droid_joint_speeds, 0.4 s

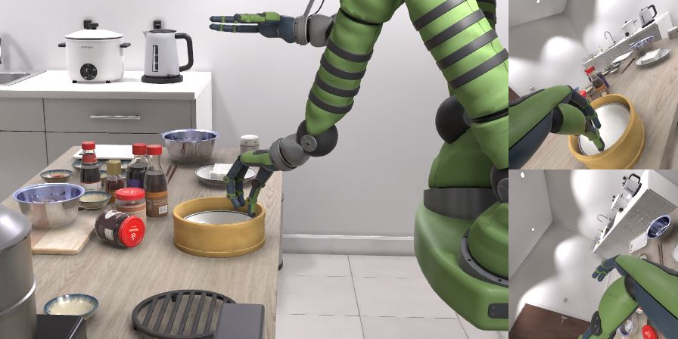R joints -10 -9 3 141 31 -49 57, 583 -243 464, 90 43 9, 44 -89 -14, 118, tips 15 -28 141, 23 110 144, 6 110 144. L joints -44 36 -14 131 5 -34 -13, 531 -81 95, 28 -19 -94, -78 53 -34, 18, tips 15 -24 147, 23 -57 144, 6 -57 143. Torso joints 420. Camera 443 1366 561, 5 -96 -26, -100 -5 0

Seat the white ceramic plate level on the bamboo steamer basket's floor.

[0.00, 0.00, 0.00, 0.00, 0.00, 0.00, 0.00, 0.00, 0.000, 0.000, 0.000, 0.000, 0.000, 0.000, 0.000, 0.000, 0.000, -0.11, -0.20, -0.06, -0.01, 0.10, 0.21, -0.09, 0.75, 0.000, 0.004, -0.001, 0.000, -0.012, 0.000, 0.000, -0.013, 0.000, 0.000]
